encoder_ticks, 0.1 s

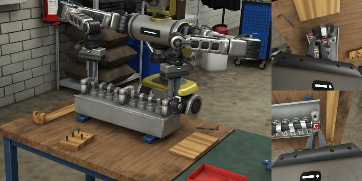R joints 106 32 -101 110 -78 84 -120, 392 -91 181, -1 0 -100, 27 -96 0, 15. L joints 104 79 -96 125 96 -94 119, 337 316 182, 0 0 -100, 95 -30 0, 15. Torso joints 395. Base. Camera 1694 1295 738, -72 -62 -31, -66 75 4
3255,2413,901,3296,1166,2999,682,15,3233,2947,951,3473,3146,973,3403,15,395,0,0,2048

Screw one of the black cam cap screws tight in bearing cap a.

3238,2414,919,3295,1155,3014,367,15,3272,2945,907,3473,3149,981,3721,15,395,0,0,2048
